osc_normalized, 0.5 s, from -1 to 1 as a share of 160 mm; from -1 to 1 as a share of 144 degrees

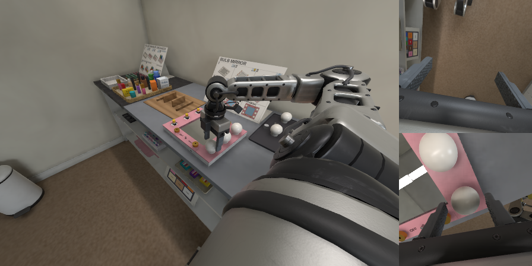R 315 -374 79, 0 0 -100, -96 29 0, 66. L 293 199 396, 0 0 -100, 0 100 0, 110. Base. Head -48 39. Camera 98 -63 432, 52 -57 -63, -74 -68 0

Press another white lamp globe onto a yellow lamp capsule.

[-0.233, -0.502, 0.167, -0.001, 0.000, 0.041, -0.20, 0.000, 0.000, 0.000, 0.000, 0.000, 0.000, -1.00, 0.000, 0.000, 0.000, 0.000, 0.000]
